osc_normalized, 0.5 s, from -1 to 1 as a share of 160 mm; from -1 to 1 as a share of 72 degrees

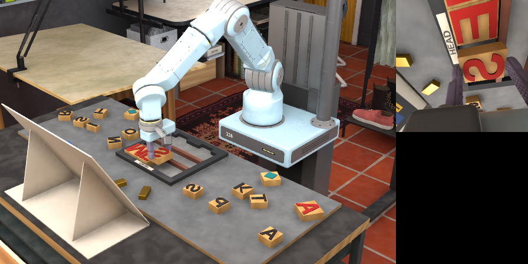R 616 35 74, 0 -1 -100, -100 0 0, 57. Base. Camera 1501 1131 855, -62 -64 -45, -71 70 -1

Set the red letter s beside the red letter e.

[0.001, 0.010, -0.053, 0.006, -0.003, 0.000, -0.30, 0.000, 0.000, 0.000]
